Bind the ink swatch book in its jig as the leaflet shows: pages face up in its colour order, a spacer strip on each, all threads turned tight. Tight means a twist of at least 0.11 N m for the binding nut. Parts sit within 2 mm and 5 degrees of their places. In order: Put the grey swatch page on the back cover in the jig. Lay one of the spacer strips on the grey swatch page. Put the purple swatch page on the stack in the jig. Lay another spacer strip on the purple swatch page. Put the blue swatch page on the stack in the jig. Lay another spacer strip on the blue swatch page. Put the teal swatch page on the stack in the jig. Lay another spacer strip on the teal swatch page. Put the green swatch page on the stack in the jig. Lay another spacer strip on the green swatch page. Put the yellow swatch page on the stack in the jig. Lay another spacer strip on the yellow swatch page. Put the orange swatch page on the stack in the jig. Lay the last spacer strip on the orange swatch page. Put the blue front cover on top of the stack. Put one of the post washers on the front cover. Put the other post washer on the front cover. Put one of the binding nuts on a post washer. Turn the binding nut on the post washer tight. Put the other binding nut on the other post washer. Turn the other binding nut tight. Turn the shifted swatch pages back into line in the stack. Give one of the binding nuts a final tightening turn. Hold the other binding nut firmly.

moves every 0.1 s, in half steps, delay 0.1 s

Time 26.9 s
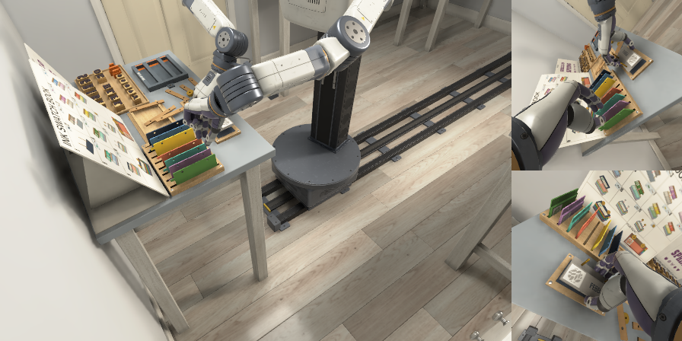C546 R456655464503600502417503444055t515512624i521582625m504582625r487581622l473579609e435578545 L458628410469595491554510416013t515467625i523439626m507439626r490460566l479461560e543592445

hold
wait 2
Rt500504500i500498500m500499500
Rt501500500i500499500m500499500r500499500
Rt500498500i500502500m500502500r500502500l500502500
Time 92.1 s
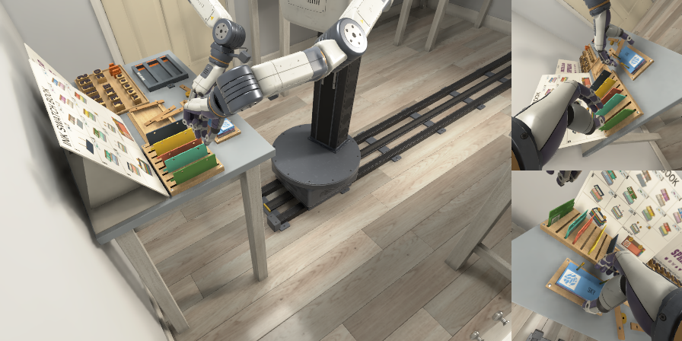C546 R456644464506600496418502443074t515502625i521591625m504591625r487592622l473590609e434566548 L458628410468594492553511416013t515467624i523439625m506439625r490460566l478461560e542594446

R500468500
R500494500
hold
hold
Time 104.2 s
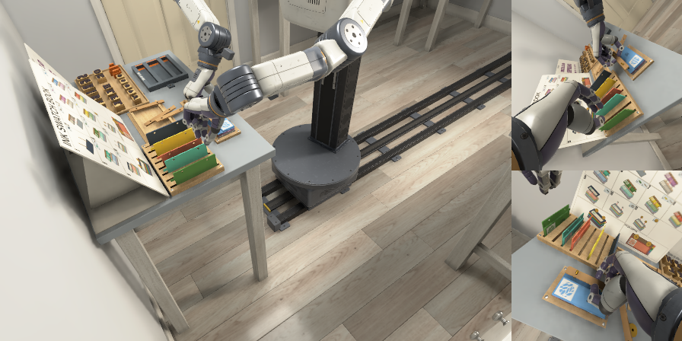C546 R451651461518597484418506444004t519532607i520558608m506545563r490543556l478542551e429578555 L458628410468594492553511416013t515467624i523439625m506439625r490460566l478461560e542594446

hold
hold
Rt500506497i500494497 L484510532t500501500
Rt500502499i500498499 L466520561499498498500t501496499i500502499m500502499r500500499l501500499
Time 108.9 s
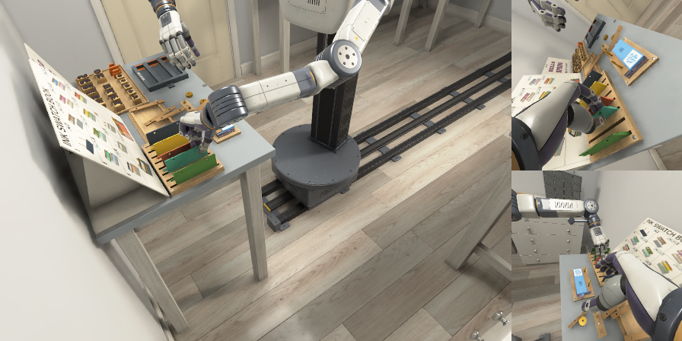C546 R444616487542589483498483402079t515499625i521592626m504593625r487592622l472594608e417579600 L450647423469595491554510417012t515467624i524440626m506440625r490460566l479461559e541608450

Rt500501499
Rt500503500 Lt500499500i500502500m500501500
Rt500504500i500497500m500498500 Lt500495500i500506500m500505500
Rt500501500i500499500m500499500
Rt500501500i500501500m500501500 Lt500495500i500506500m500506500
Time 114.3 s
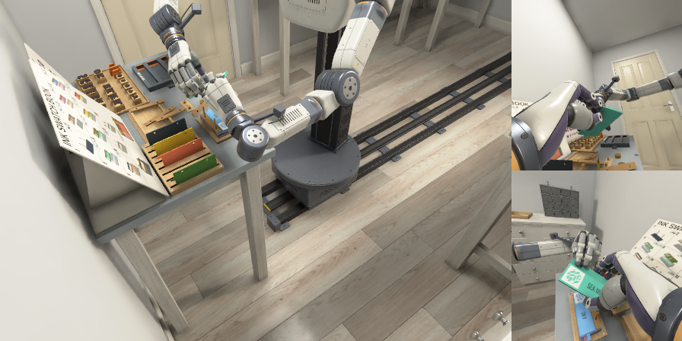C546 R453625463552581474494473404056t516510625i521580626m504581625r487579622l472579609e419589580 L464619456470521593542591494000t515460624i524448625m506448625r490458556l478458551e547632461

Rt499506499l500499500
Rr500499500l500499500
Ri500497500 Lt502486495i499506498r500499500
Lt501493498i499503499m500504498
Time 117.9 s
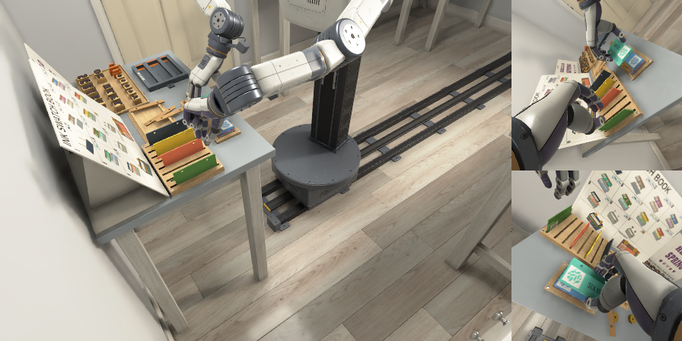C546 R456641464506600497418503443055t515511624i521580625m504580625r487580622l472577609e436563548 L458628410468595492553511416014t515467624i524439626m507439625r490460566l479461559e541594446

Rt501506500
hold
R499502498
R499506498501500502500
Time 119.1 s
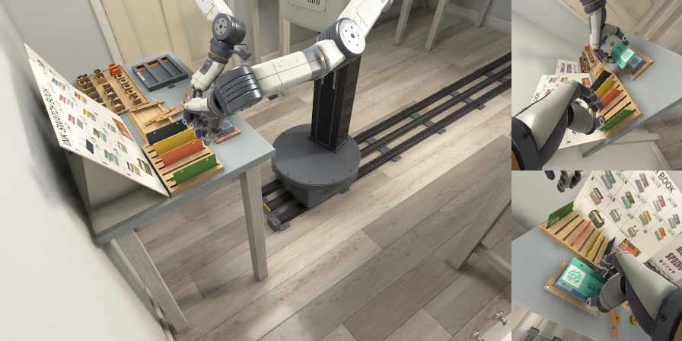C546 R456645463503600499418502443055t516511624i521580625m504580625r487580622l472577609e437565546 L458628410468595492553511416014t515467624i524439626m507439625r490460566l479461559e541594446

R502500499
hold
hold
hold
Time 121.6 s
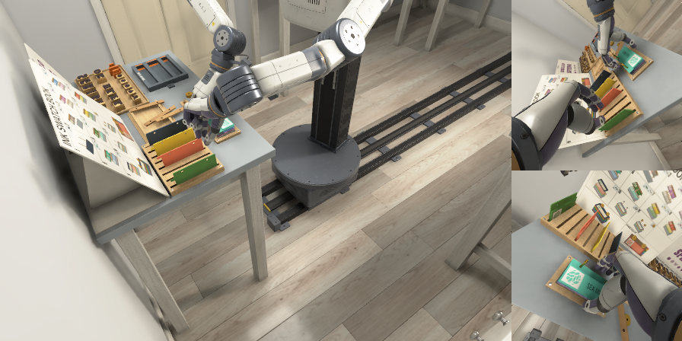C546 R456653463505600498418503443074t515502625i521591626m504591625r488592621l473590608e436569545 L458628410468595492553511416014t515467624i524439626m507439625r490460566l479461559e541594446

hold
R500496500t500501500
R500474500
R500446500
R500432500e500458513
R502434499e501458513
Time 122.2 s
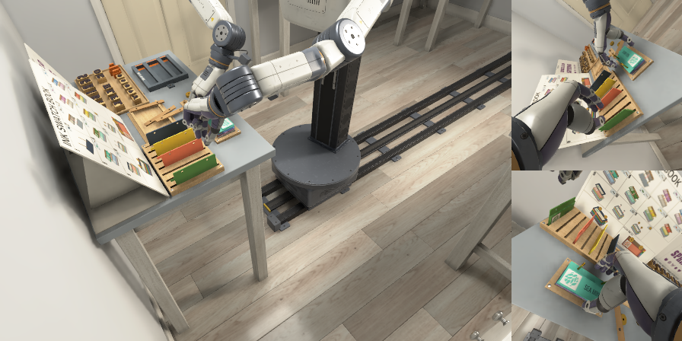C546 R456646463505600498418502443074t515502625i521591626m504591625r488592621l473590608e436564547 L458628410468595492553511416014t515467624i524439626m507439625r490460566l479461559e541594446

R500458500
R500484500
hold
hold
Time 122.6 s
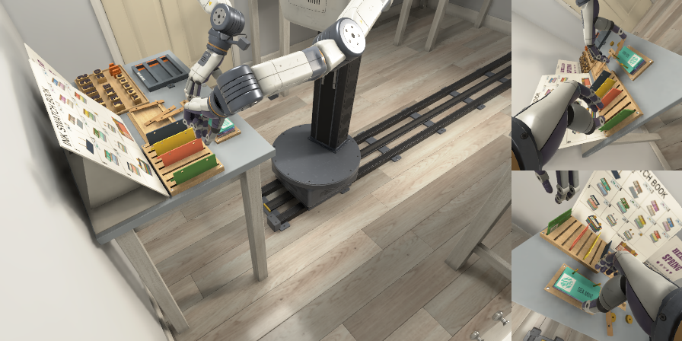C546 R456638463505600498418503443074t515502625i521591626m504591625r488592621l473590608e436561547 L458628410468595492553511416014t515467624i524439626m507439625r490460566l479461559e541594446

hold
Rt500498500i499503500m500495499r500499500
Rt500494500i498507500m500474490r500484497l500495502
Rt500489499i496511499m501460473r501457480l503472499
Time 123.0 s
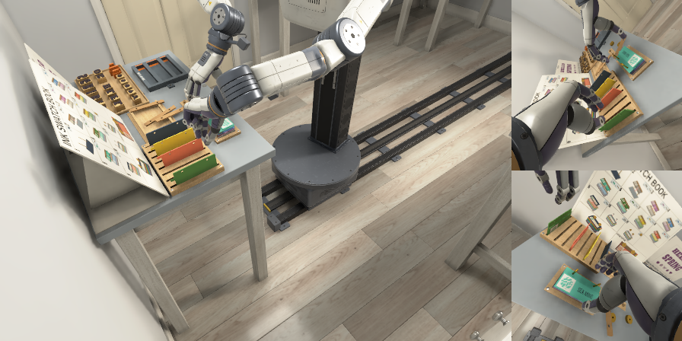C546 R456638463505600498418503443073t515500625i520595626m504581623r488587621l473589609e436561547 L458628410468595492553511416014t515467624i524439626m507439625r490460566l479461559e541594446

Rt500488498i495511498m502463457r502454460l507450479
Rm502479466r501470451l505457455
Rm501493482r501490467l503481458
Rm500498493l500498476
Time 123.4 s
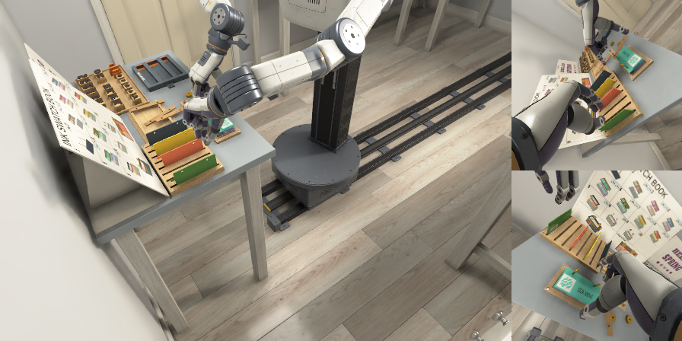C546 R456638463505600498418503443071t515488623i515606624m506544580r490540570l479537570e436561547 L458628410468595492553511416014t515467624i524439626m507439625r490460566l479461559e541594446

Rm500500494r500500496l500502491
hold
R496500502499498498500t500510502i500495502l500501497
R482500504498480501500t500516501i500489502
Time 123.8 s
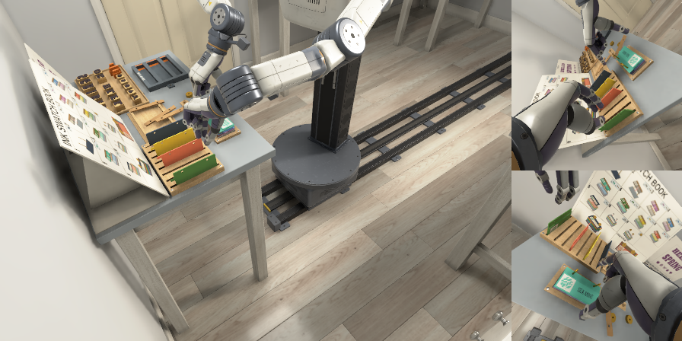C546 R456638463505600498418503443069t515490623i515604624m506544574r490540566l479539561e436561548 L458628410468595492553511416014t515467624i524439626m507439625r490460566l479461559e541594446

R466502507498458501500t500516497i500489501
R457502511499446503500t500511493i500488497
R455502512498444501500t501511485i500490491e466504560
R455502512498444501500t501510486i501487483
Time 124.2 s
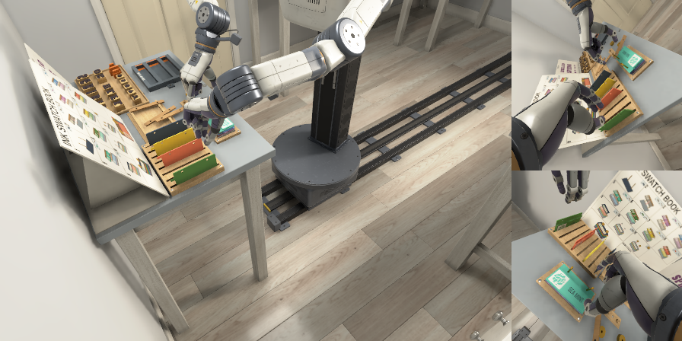C546 R448639465504600499441501419040t516510617i515587622m506544574r490540566l478539560e429562558 L458628410468595492553511416014t515467624i524439626m507439625r490460566l479461559e541594446

R455502512500444500500t501512490i501489486
R455504512501442502500t501511496i501490492
R454502510499442503500t501507498i501490498
R456502509498444501500t500503499i500494499
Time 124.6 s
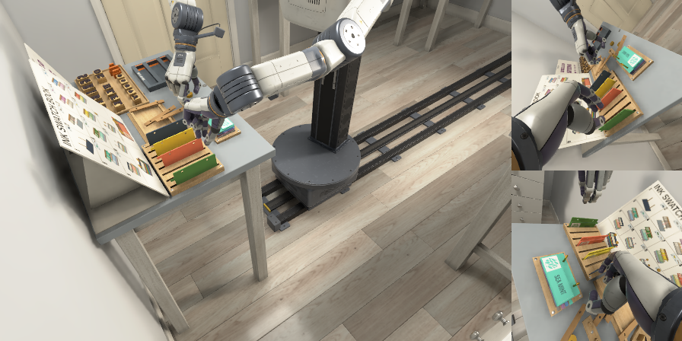C546 R439639467504600500477501403020t517523607i517572608m506544574r490540566l478539560e424565568 L458628410468595492553511416014t515467624i524439626m507439625r490460566l479461559e541594446

R456502509498444501500i501495500
R457502511499444503500
R455502512499444503500t500502500i500498500
R455504512499442503500
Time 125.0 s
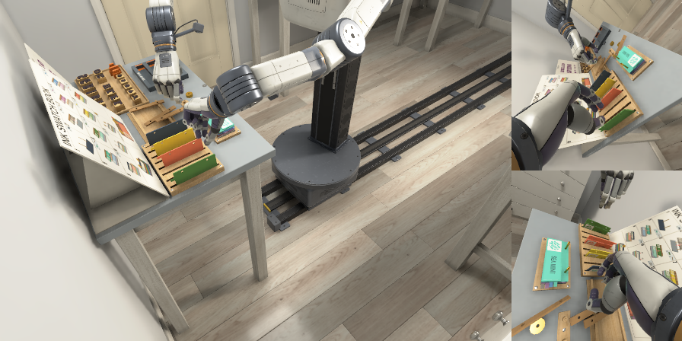C546 R430639469502600501516501401016t517524606i517568608m506544574r490540566l478539560e421575572 L458628410468595492553511416014t515467624i524439626m507439625r490460566l479461559e541594446

R455504512499442503500i500497499m500500499r500500499l501500499e500550487
R456504509499442503500t500502500i500499500m501500500r501500500l501500500e507538473
R458506508499444503500i500498499m500500499l500500499e513530466
R457516511498444501500i500501500m500500501r500500501l500499500e517532451
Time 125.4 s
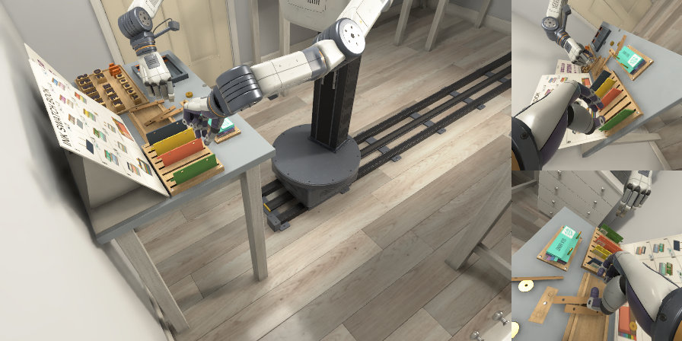C546 R421640471501600501553500415013t517527606i517566608m507543574r490540566l479539560e422584568 L458628410468595492553511416014t515467624i524439626m507439625r490460566l479461559e541593446

R460530509498448501500
R474548505499464503500
R488558503501482502500
R497542503l500501500
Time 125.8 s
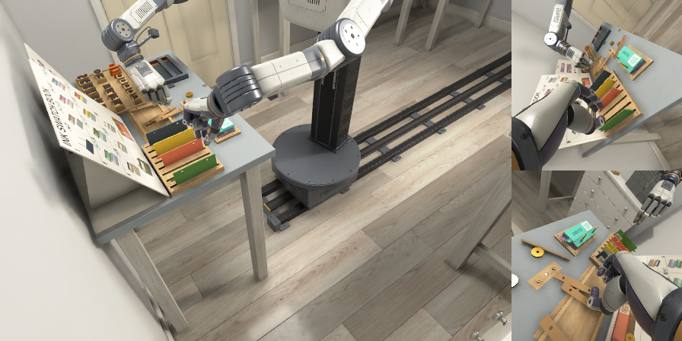C546 R415647472500600500573500431013t517527606i517567607m506543574r490540566l479538560e426589561 L458628410468595492553511416014t515467624i524439626m507439625r490460566l479461559e541594446

hold
hold
hold
R498518496
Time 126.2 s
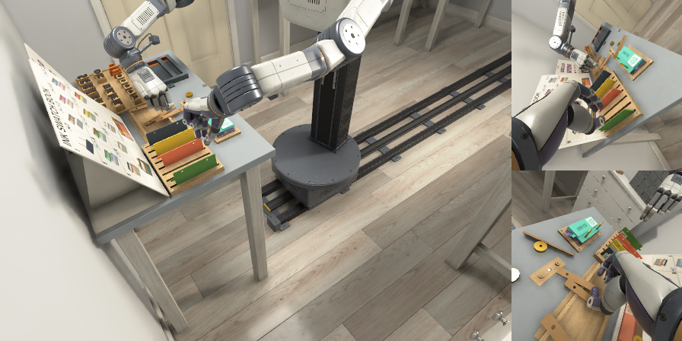C546 R415651473500600500573500432013t517527606i517567607m506543574r490540566l478539560e427592559 L458628410468595492553511416014t515467624i524439626m507439625r490460566l479461559e541594446

R496534495
R496538495
R497530497
R500524500
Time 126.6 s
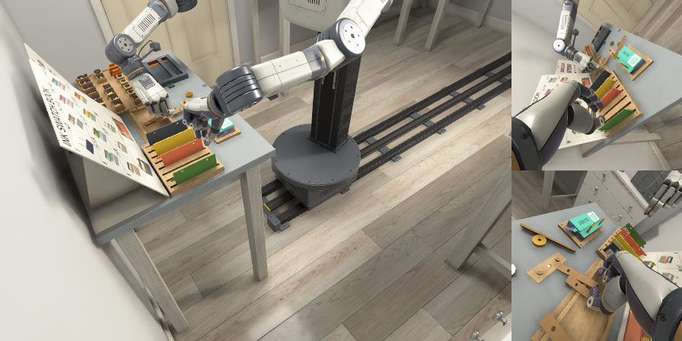C546 R414658472500600501573500432013t517527606i517567607m506543574r490540566l478539560e429596557 L458628410468595492553511416014t515467624i524439626m507439625r490460566l479461559e541594446

R500518500
R500510500
hold
hold
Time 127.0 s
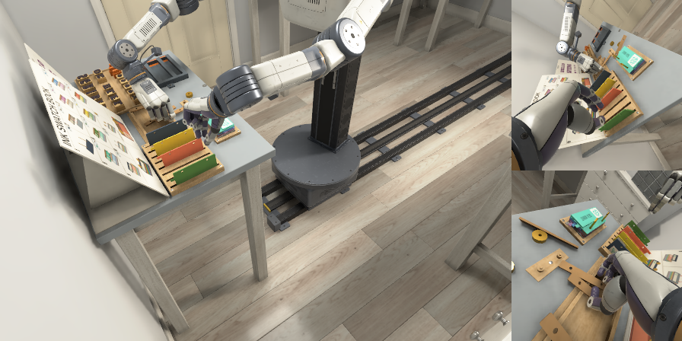C546 R414660472500600501573500432013t517527606i517567607m506543574r490540566l478539560e429597556 L458628410468595492553511416014t515467624i524439626m507439625r490460566l479461559e541594446

Rt501505500i501495500
hold
Ri500495500
Ri500495500
Rt500501500i500495500
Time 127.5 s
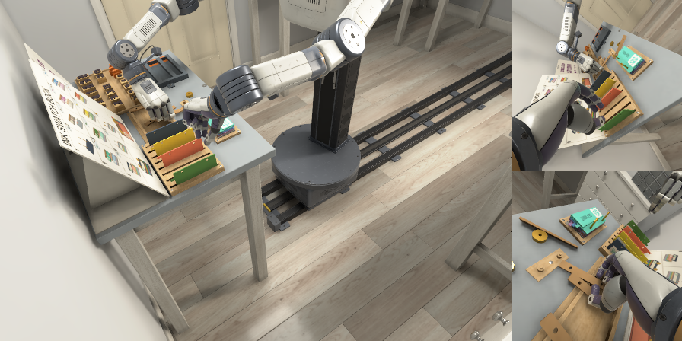C546 R414660472500600501573500432005t518532606i518561608m506543574r490540566l478539560e429597557 L458628410468595492553511416014t515467624i524439626m507439625r490460566l479461559e541594446

Rt500502500i501495500
Rt500499499i500499499
Rt501503497i501496497m500500498r500500498l501500498
Rt501507496i501493496m500500497r500500497
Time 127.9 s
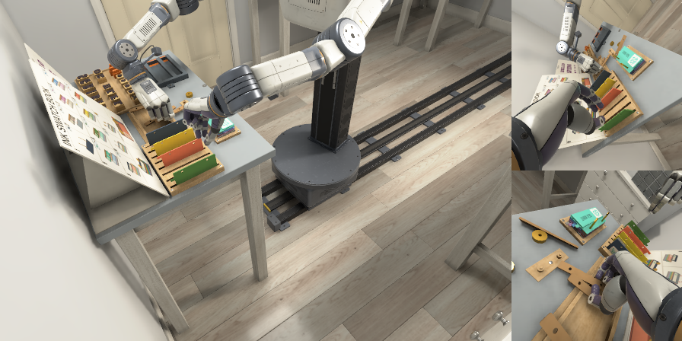C546 R414660472500600501573500432005t518532606i518559608m506543574r490540566l479539559e429597557 L458628410468595492553511416014t515467624i524439626m507439625r490460566l479461559e541594446

Rt501509496i502492496m500500497r500500497l501500497
Rt500509496i502490495m500500497r500500497
Rm500500497r500500497l501500498
Rm500500497r500500497l500500498
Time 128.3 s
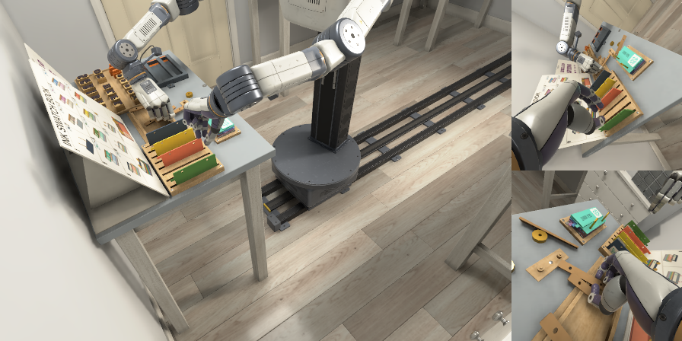C546 R414660472500600501573500432004t518533607i519559608m506544570r490540562l479539556e429597557 L458628410468595492553511416014t515467624i524439626m507439625r490460566l479461559e541594446

Rt500509495m500500497r500500497l500500498
hold
R500500500m500500497r500501497l500501498
R500492500
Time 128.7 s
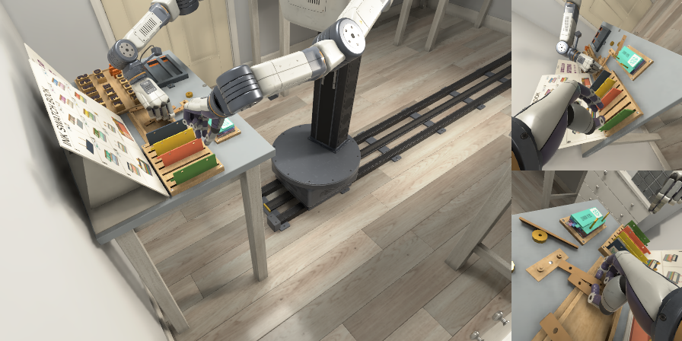C546 R414660472500600501573500432004t518533607i519559608m506544567r490540559l479540554e429597557 L458628410468595492553511416014t515467624i524439626m507439625r490460566l479461559e541594446

R500478500m500500497r500501498l500501498
R500460500e492470510
R500444500500502500500m500501498r500501499l500501499
R505426498500508500500
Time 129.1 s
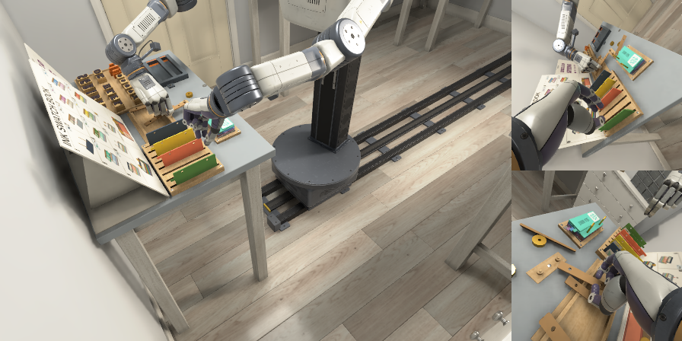C546 R414653472500600501573500432004t518533607i519559608m506544563r490541557l478541552e427592558 L458628410468595492553511416014t515467624i524439626m507439625r490460566l479461559e541594446

R514418496499520498500
R524432494499536498500r499501499
R532460494499550498500
R538482492499558498500e479462551
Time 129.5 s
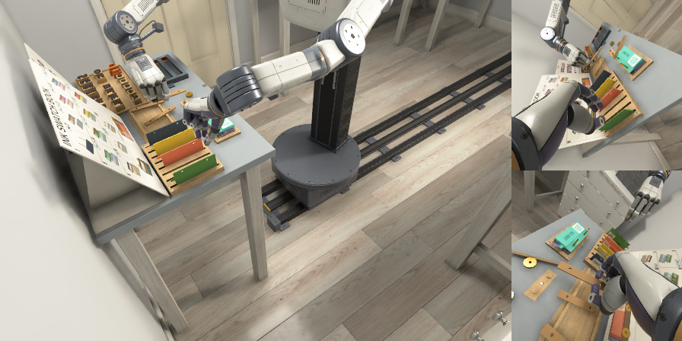C546 R418640471501600500560500420004t518533607i519559608m506545563r490542556l478542551e424586564 L458628410468595492553511416014t515467624i524439626m507439625r490460566l479461559e541594446

R540490491499560498500e487452539
R540496491499558498500
R541500493501560497500
R540498491498560496500
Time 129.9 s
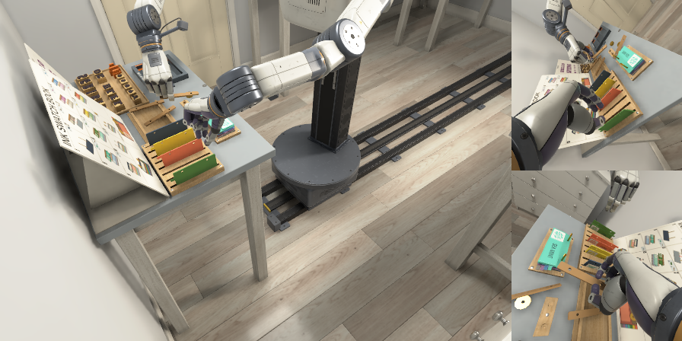C546 R427639469501600500517500401004t518533607i519559608m506545563r490542556l478542551e421575573 L458628410468595492553511416014t515467624i524439626m507439625r490460566l479461559e541594446

R542500490498560496500
R542500492501558497500e514452478
R540500491501560497500e514470474
R539500489499560498500
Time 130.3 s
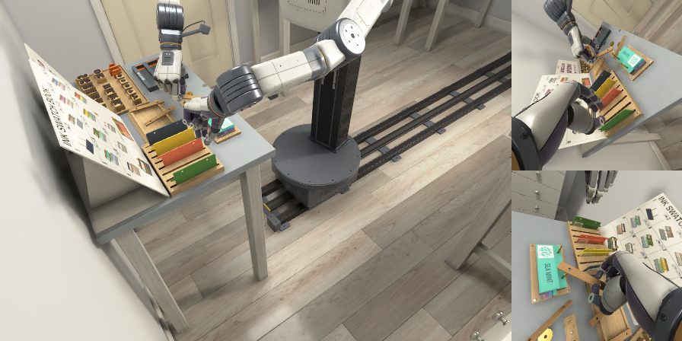C546 R435639467503600499476500403004t518533607i519559608m506545563r490542556l478542551e424565569 L458628410468595492553511416014t515467624i524439626m507439625r490460566l479461559e541594446

R537500490499560498500
R539498489499560498500
R540498491499560498500
R540502491499560498500e531492442
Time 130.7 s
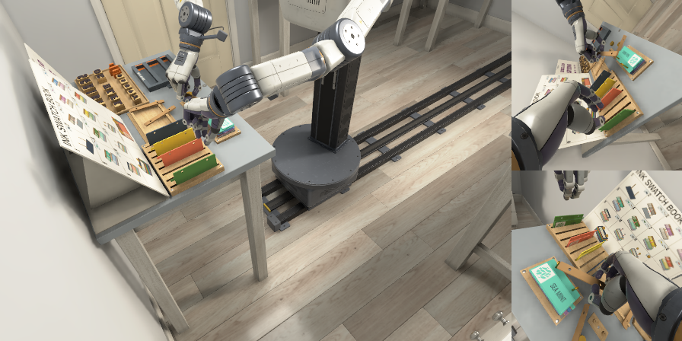C546 R443638465503600497439499421004t518533607i519559608m506545563r490542556l478542551e428563560 L458628410468595492553511416014t515467624i524439626m507439625r490460566l479461559e541594446

R538508492499556498500e535494438
R529524491500544500500
R518536496502528499500
R506528499
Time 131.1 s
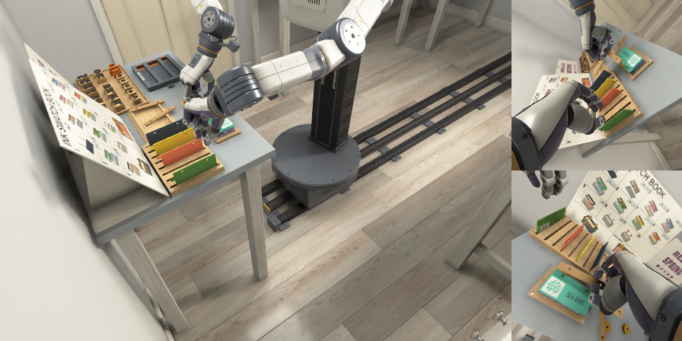C546 R449643464503600496417500444004t518533607i519559608m506545563r490542556l478542551e434564550 L458628410468595492553511416014t515467624i524439626m507439625r490460566l479461559e541594446

hold
R500500500
R502500499500500500500
hold
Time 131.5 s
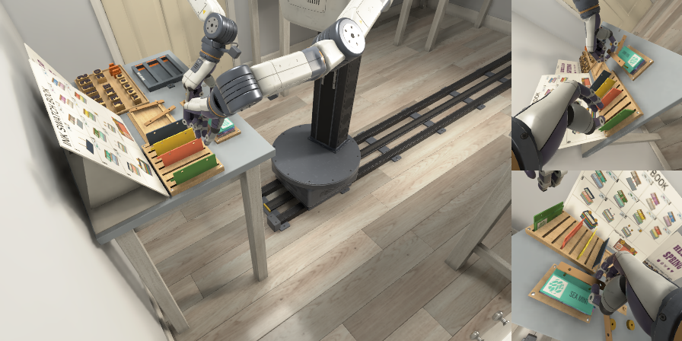C546 R449644464503600496417500445004t518533607i519559608m506545563r490542556l478542551e434565549 L458628410468595492553511416014t515467624i524439626m507439625r490460566l479461559e541594446

R500504500497502497500
R498508501492504493500
R497512503490506492500
R499512503491506491500
